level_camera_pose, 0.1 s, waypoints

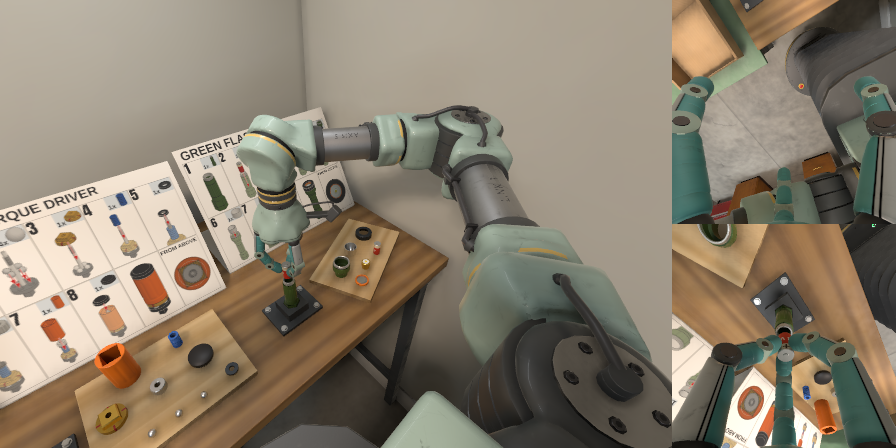R -92 441 419, 0 100 0, -39 0 -92, 11, tips 0 -11 146, 12 7 146, -12 7 147. L -293 214 -60, 0 100 0, 72 0 70, 142, tips 0 82 147, 71 -41 147, -71 -41 147. Base. Head -44 39. Camera 579, 0 63 78, 100 0 0
R477610355500600500461500408011t500500500i500500500m500500500 L427553235500600500572500570142t500500500i500500500m500500500 B500500500 E500500

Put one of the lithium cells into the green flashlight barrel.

R477613355500600500461500408000t500515492i479490487m521490486 E503500
